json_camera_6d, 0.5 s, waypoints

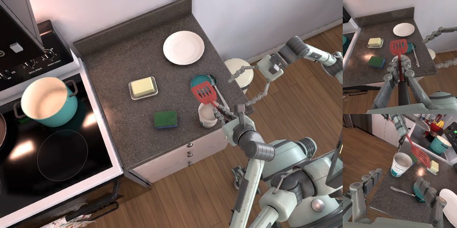R 260 -84 935, -70 59 40, -57 -80 18, 97. L 166 -10 846, -26 -44 86, 89 -45 4, 8. Camera 1007, -7 -37 -93
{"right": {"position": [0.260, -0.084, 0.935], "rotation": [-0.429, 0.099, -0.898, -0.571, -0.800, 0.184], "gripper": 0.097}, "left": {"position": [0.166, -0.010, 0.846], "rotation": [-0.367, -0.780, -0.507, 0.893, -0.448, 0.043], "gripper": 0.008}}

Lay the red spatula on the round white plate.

{"right": {"position": [0.248, -0.080, 0.968], "rotation": [-0.216, 0.579, -0.786, -0.843, -0.516, -0.148], "gripper": 0.045}, "left": {"position": [0.074, -0.153, 0.938], "rotation": [-0.270, -0.750, -0.603, 0.946, -0.322, -0.022], "gripper": 0.000}}
